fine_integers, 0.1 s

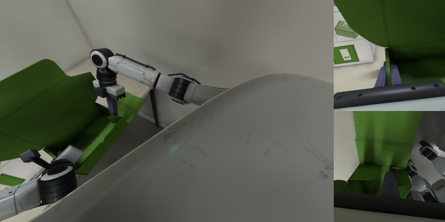R 500 -3 847, -21 31 -93, -90 -43 7, 0. L 464 251 834, 71 34 -61, 43 -90 0, 9. Base. Head -37 57. Camera 126 -42 1312, 44 -33 -84, -60 -80 0
49971,-319,84672,-24809,15923,5304,0,46444,25111,83438,-25986,-5869,-12712,937,0,0,0,-6395,9917

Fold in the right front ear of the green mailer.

46977,1931,84658,-25146,16481,5803,48,46436,25095,83440,-26028,-5821,-12753,745,-1,1,2,-6394,9917
